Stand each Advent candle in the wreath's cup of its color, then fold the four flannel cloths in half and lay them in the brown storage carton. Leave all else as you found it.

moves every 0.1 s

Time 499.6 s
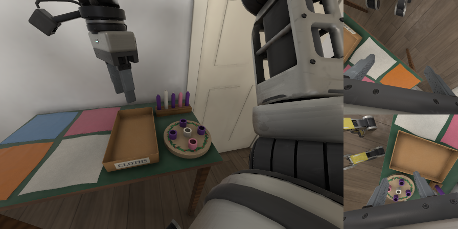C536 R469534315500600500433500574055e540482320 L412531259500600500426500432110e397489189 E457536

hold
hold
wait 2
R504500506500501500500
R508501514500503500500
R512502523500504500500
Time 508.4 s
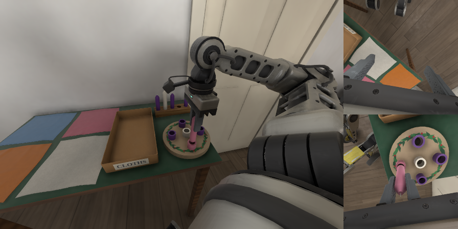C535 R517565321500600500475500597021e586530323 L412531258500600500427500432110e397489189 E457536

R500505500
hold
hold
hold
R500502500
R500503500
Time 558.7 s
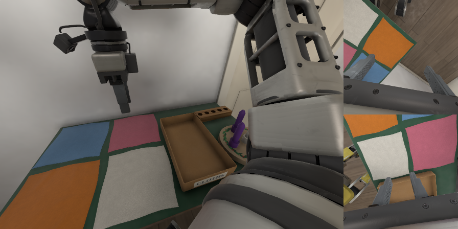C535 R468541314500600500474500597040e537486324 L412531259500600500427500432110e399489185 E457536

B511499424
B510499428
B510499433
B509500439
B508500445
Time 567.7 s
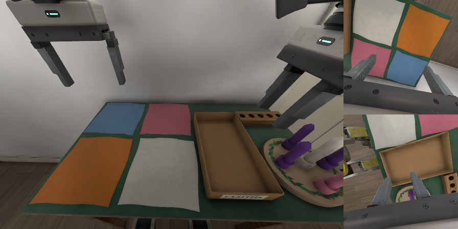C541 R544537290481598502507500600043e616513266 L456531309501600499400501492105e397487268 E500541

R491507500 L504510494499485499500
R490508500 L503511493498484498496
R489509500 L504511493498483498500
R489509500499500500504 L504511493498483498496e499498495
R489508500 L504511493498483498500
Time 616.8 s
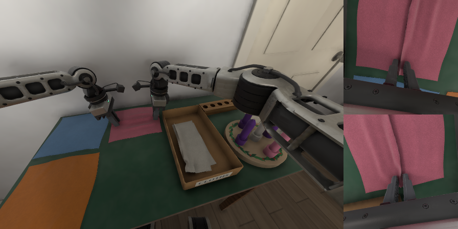C541 R479592348482598496477500597011e545533305 L438592338518598504523500403014e385531279 E500541

hold
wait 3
R500501501500500500503
hold
R500501500500500500497
hold
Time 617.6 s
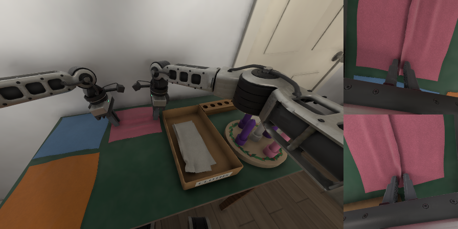C541 R479592348482598496477500597012e545533305 L438592338518598504523500403014e385531279 E500541

hold
hold
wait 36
R500501500500500500497 L500501500500500500495
hold
R500501500500500500497
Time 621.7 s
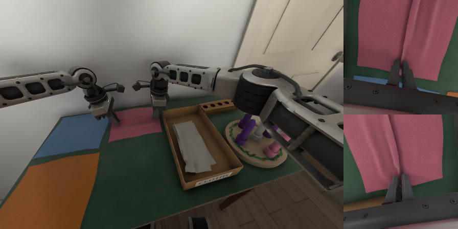C541 R479592348481598496477500597003e545533305 L439592338518598504523500403007e385531279 E500541

L500501500500500500497
R500501501500500500506
L500501500500500500506
R500501500
hold
hold
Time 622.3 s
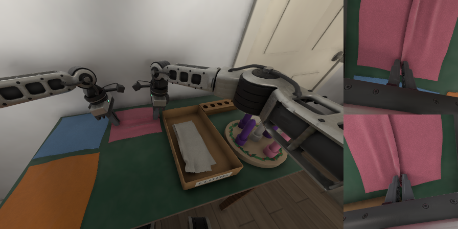C541 R479592348481598496477500597007e545533305 L439592338518598504523500403006e385531279 E500541

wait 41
R500501500500500500497 L500501500500500500495
hold
hold
hold
R500501500499500500497
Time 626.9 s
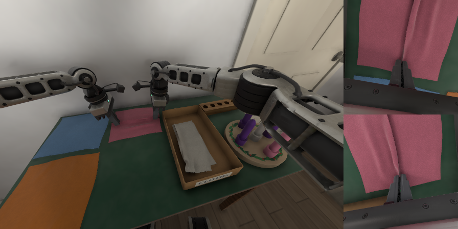C541 R479592348481598496477500597002e545533305 L439592338518598505523500403002e385531279 E500541

hold
R500501500500500500500
R500501500500500500504
hold
hold
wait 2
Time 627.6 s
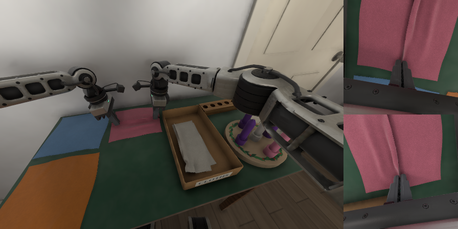C541 R479592348481598495477500597002e545533305 L439592338518598505523500403002e385531279 E500541

R500497500 L500497501
R500492500 L500493501
R500486500 L500486500
R500482500 L500482500
R500479500 L499480500
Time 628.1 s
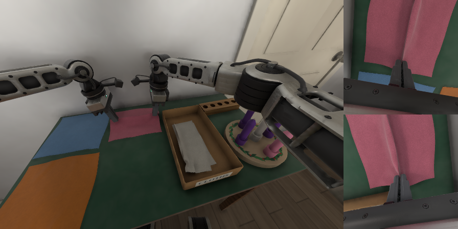C541 R479586347481598495477500597002e545530305 L438586338518598504523500403002e385529278 E500541

R501478500 L500478500500500499500
R501477499 L500477499
R501477498 L500477498
R501477497 L500477496
R501478496 L501477496e500489498
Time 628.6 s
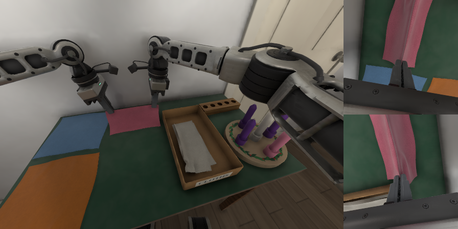C541 R479573346481598495477500597002e546524305 L439573337519598505523500403002e384525277 E500541

R501478495501500499500 L501478495e501488499
R502478494 L501479494
R502480494 L501481494
R501484495 L501484495
R501489497 L501488497
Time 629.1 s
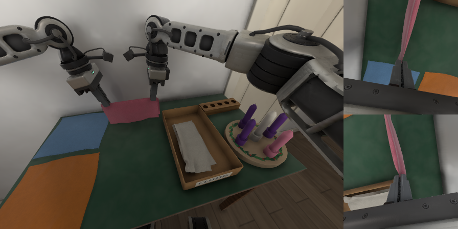C541 R480563344482598496477500597002e548518304 L439563334519598505523500403002e384521276 E500541

R501493498 L501492497
R501496499
hold
hold
hold
hold
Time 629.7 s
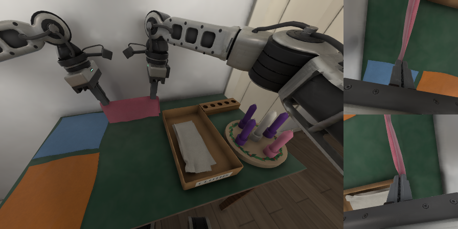C541 R480562343482598496477500597002e548517304 L440562334519598505523500403002e384520276 E500541

R502499497500502500500 L501499500500502500500
R504498492500505500500e512494499 L503498501500505500500
R507497488500509501500e518492499 L506496501500509501500
R509496484499512501500 L507495501500512501500
R511495482499514500500 L509494501500514500500
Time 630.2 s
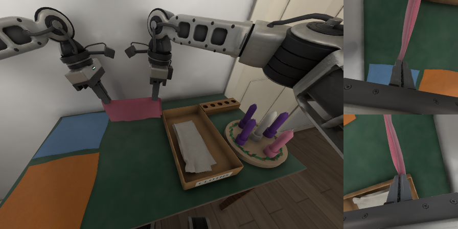C541 R483560338481598498489500599002e555514303 L442560334519598502511500401002e386519278 E500541

R511494480500515500500 L510495501500515500500
R511495479500515500500 L511495501500515500500
R510495479499515500500 L512494501500516500500
R509494479499516500500 L512494501500516500500
R509494480500516500500 L513495501500515500500
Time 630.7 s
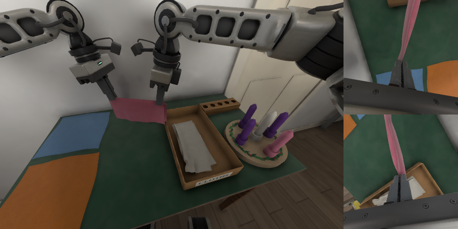C541 R488557327481598504518500598002e566509301 L448557335519598497482500402002e391518283 E500541

R509494480500515500500 L514494501500515500500
R508494480500515500500 L514494501500516500500
R507495480499516500500 L515494501500516500500
R507495480499516499500 L516495500500515501500e514492509
R508496481499516499500 L518496501500515500500
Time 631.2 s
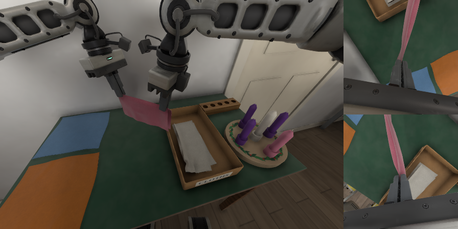C541 R492554316483598509545500589002e573504297 L456554335516598491455500411002e398516288 E500541

R510497481500515500500 L521497501500516500500
R511499483500515500500 L524499501500516500500
R512500484500516500500 L526500501500515500500
R513500484499516500500 L527500501500515500500
R513500484499515500500 L528500501500516500500
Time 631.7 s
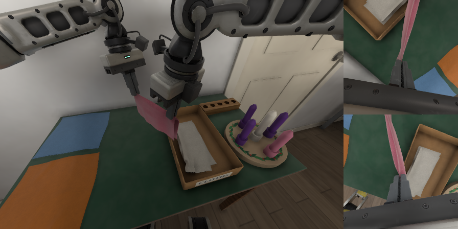C541 R498554307486598514569500572002e578499293 L469553335513598486431499428002e409515295 E500541

R512500485500515500500 L528500501501516500500
R511500486500516499500e506488491 L528500500501515500500
R511499486500516499500 L529500499500515500500
R511500486499515500500 L529500498500515500500
R510500487499515500500 L530500498500516500500
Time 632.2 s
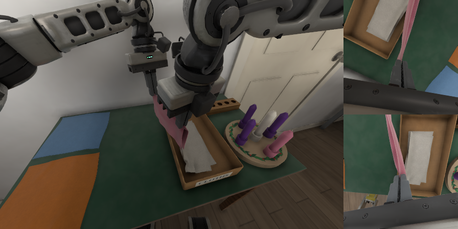C541 R504554299490598517587500550002e582494289 L484553335509598483413500450002e424514301 E500541

R511500488500516500500 L530500498500516500500
R514502489500515499500 L533502498500515500500
R519503492500513500500 L537504499501513500500
R528507497499509500500 L540507502501509500500
R536511501500505500500 L542510504
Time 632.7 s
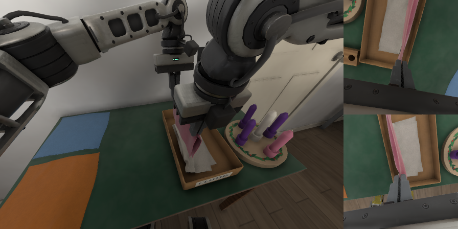C541 R514555295495598519596500527002e589493284 L503555335504598482404499474002e443515303 E500541

R541513504 L543513506500501499500
R541513506e539519478 L541514506
R537512505 L537512506501500500500
R531509504 L531509505
R523507503 L523507504
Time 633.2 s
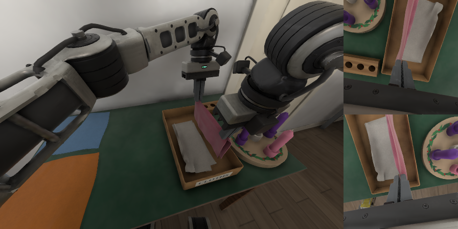C541 R534561297495598519597500525002e608504273 L524561337504598482403500474002e468518299 E500541

R516505502 L515505503
R508502501 L507503502
hold
hold
hold
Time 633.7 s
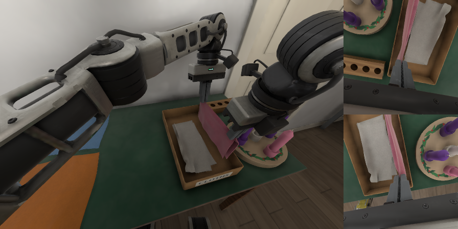C541 R538563298495598519597500525002e611506270 L528563338505598482403500474002e476519296 E500541

hold
hold
R500504500 L500503501
R500508500 L500507501
R500513500499500500500 L500512500
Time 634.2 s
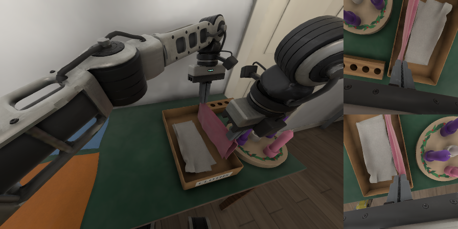C541 R538564298495598519597500525002e611507271 L528564338505598482403500474002e475520297 E500541

R499515499 L499515500
R493515497 L493515499
R486513496 L487513497
R482511495 L482511496
R482511495e482494517 L481511495499501500500
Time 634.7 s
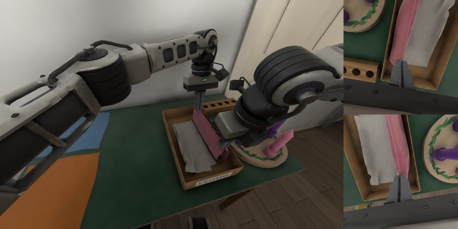C541 R533571297495598518597500525002e607508277 L523571337505598482403500474002e464523302 E500541

R483512495e482494516 L482512495
R483512495 L483512496500500500500
R484513495 L483513496
R483513496 L483513496
R483513496 L482513496
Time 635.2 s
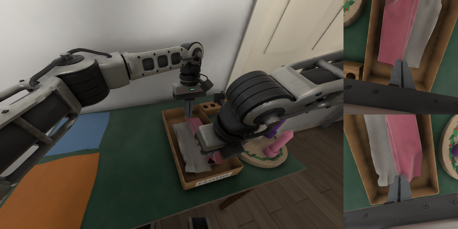C541 R524578294495598518597500525002e597506286 L514578334505598482403500475002e451527305 E500541

R483513495 L483513496
R484513495 L483513496e480503501
R484513495 L484513496e483502501
R486511496 L486511497
R489510497 L488510497
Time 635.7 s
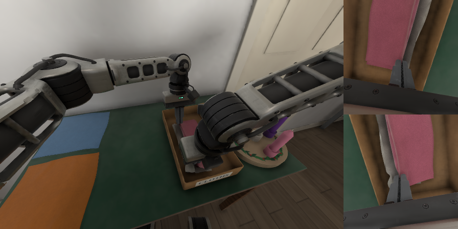C541 R516585292495598518597500526002e585508294 L505585332505598482403500475002e441529305 E500541

R492508498 L491508498
R495506498 L495505499
L498503500
L499501500
hold
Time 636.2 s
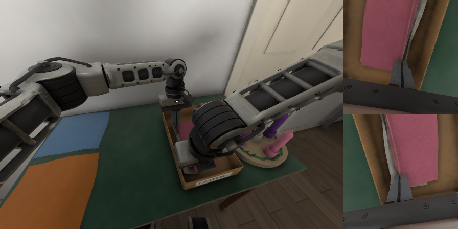C541 R513588291495598519597500525002e582510296 L503588331505598482403500475002e438530305 E500541

hold
R500500500500500500523 L500500501500500500523
hold
hold
hold
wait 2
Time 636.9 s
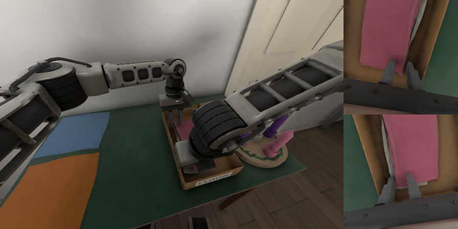C541 R513588291495598518597500525025e582510296 L503588332505598482403500475025e438530305 E500541

R500493500 L501494499
R500486500 L501486499
R500479500 L500478500
R499473501500501500507e504483491 L499473501500500500508
R497468503e503482491 L497468503
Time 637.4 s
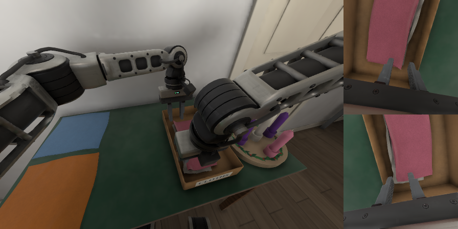C541 R513577292495598519597500525032e584505293 L502577332505598482403500475033e438526305 E500541

R495466504500500500505e502483491 L496465504500500500505
R495469505 L495469504
R496474504500500500503 L495474503
R497481503 L496481502
R497487502 L498487502
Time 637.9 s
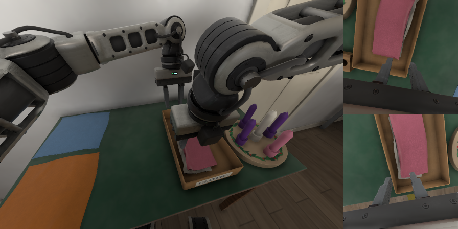C541 R511563294495598519597500525040e584498289 L500563334505598482403500475037e438519304 E500541

R499494501 L499493501
L500498500499500500503
R500500500
L500501500500500500500
hold
hold
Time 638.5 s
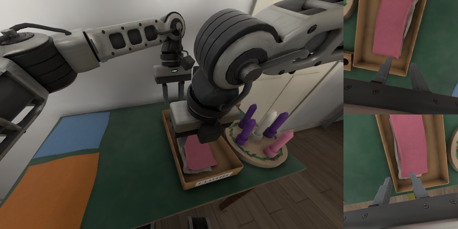C541 R510562294495598519597500525040e584497289 L500562334505598481403500475040e438518304 E500541

hold
B500500504
B500500514
B500500529
B500500544
R499500500 L499500500 B500500556
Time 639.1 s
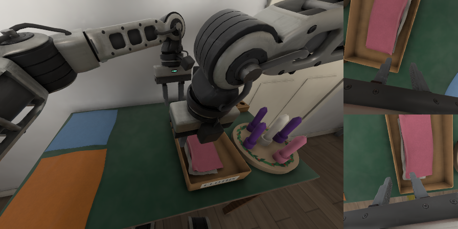C541 R510562294495598519597500525040e583497291 L500562334505598481403500475040e436518303 E500541

B500500565
L499500500 B500500570
B500500572
R500500500500499500500 B500500570
B500500565
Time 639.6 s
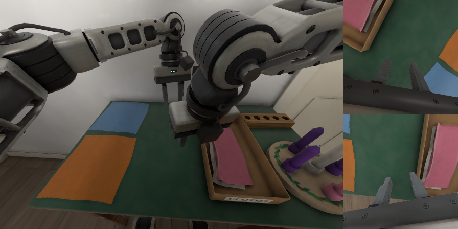C541 R510562294495598519597500525040e584497289 L500562334505598481403500475040e438518304 E500541

B500500556
B500500544
L501500500 B500500530
B500500515
R501500500500501500500 L502500500
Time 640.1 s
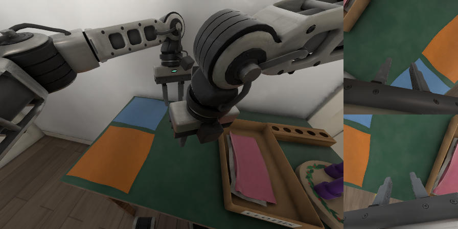C541 R510562294495598519597500526040e584498289 L500562334505598481403500475040e438518304 E500541

hold
hold
hold
R497501500500497500500 L493501498500497500500
R493503499500494500500 L484503496500494500500
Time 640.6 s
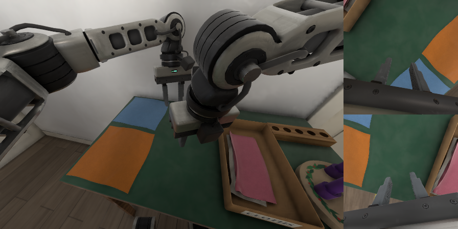C541 R510563294495598519596500526040e584498289 L499563333505598481404500473040e437518304 E500541

R488504499500490500500 L474504495500490500500
R485505499500487500500 L468505493500487500500
R483506500500484500500 L462506491500485500500
R481507500500483500500 L459507489500483500500
R479507501500483500500 L458507488500483500500
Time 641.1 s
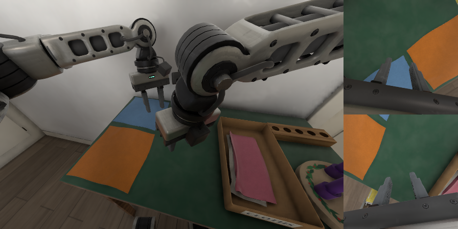C541 R502566293491598517587500549040e578500294 L481566329509598484413500450040e416520299 E500541

R479507502500482500500 L459507488500483500500
R479507502500482500500 L459507487500482500500
R478507503500483500500 L459507486499482500500
R477507503500483500500 L460507486499483500500e463501471
R477507504500483501500 L461507486500483500500e466501469
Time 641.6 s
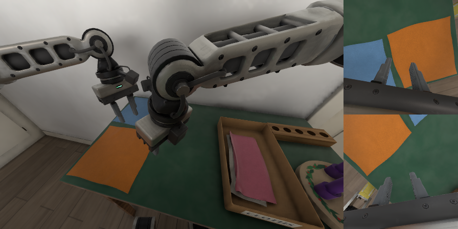C541 R490569295486598512566500575040e568505299 L459569322515598488434500425040e393522286 E500541

R477507505500482501500 L461506485500483500500
R476507505500482500500 L462507484499483500500
R475507505500483500500 L463508483499482501500
R475508505500483500500 L464509483500482501500
R476513506501483500500 L465514484500484500500
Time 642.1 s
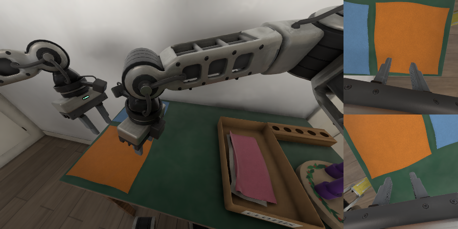C541 R477573297483598507538500592040e557511302 L439573313518598493462501407040e378526267 E500541

R478520506501485501500 L469520485499486500500
R485528504500491501500e486515504 L481527491499490500500
R494532502500496500500 L492531496
R499527500500499500500 L498527499
R500518500 L500519500
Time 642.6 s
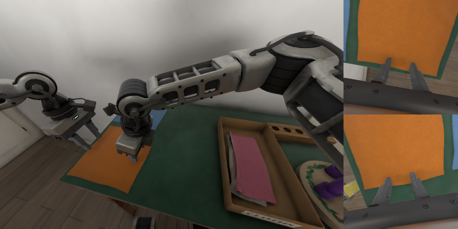C541 R470587299482598504524500597040e551519304 L430587309519598495476500403040e373531257 E500541

R500509500 L500509501
hold
hold
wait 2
R500501500 L501501500
R500502500 L501503500
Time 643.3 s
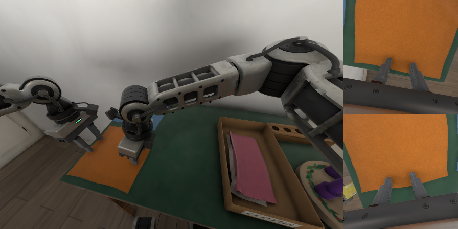C541 R470590299482598505524500597040e550520304 L430589309519598495476500403040e373532257 E500541

R500504500 L500505499
R500505500 L500505499
R500505500 L500504500501500500500
R500503500 L500503500
L500502500
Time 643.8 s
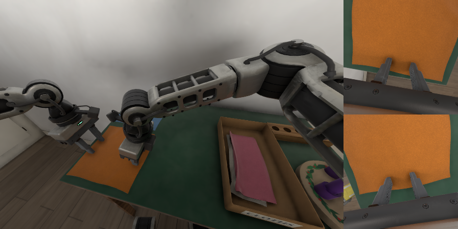C541 R470592299482598505524500597040e550521305 L430592309519598496476501403040e373532257 E500541

R501501500
hold
hold
R500501500500500500494 L500501500500500500493
hold
R500501500500500500497
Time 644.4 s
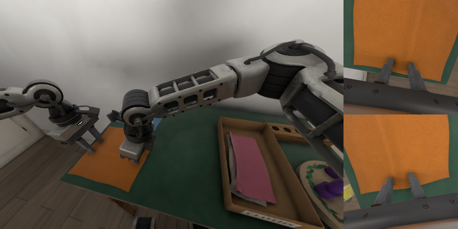C541 R470592299481598505524500597031e550521305 L430592309519598496476501403034e373532257 E500541

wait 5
R500501500500500500503
hold
hold
hold
hold
R500501500500500500497
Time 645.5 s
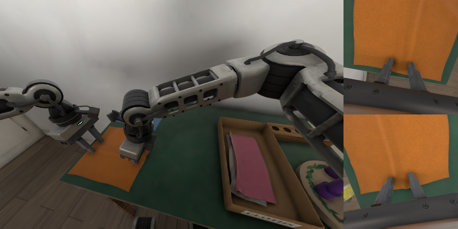C541 R470592299481598505524500597034e551521305 L430592309519598496476501403034e373532257 E500541

hold
hold
hold
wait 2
R500501500500500500503
hold
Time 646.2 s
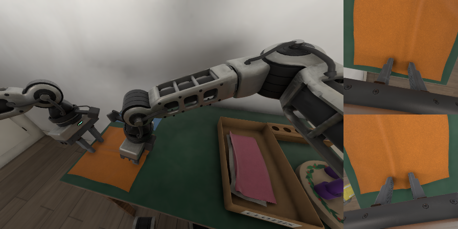C541 R470592299481598505524500597034e551521305 L430592309519598496476501403034e373532257 E500541

R500501500500500500497
hold
hold
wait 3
R500501500500500500503
hold
